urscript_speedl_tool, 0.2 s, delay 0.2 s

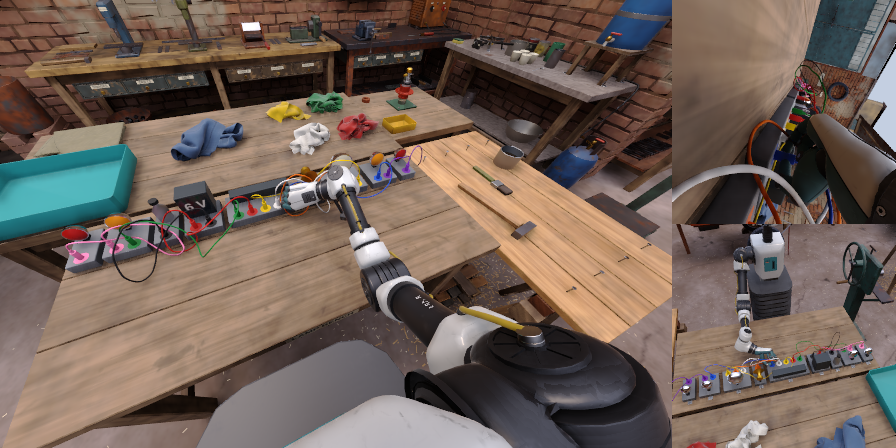R -150 548 562, -62 46 64, -73 -3 -68, 1, tips 15 36 106, 18 58 108, 7 45 62, -10 43 56, -22 42 51. Base. Camera 1391, 2 77 63, 100 -3 0

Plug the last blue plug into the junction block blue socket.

speedl(in_tool([0.002, -0.001, 0.007, 0.00, 0.00, 0.00]), a=5)
rq_move(254)
set_thumb([0.000, 0.000, 0.000])
set_index([0.000, 0.000, 0.000])
set_middle([0.000, 0.000, 0.000])
set_ring([0.000, 0.000, 0.000])
set_little([0.000, 0.000, 0.000])
set_base([0.000, 0.000, 0.00])
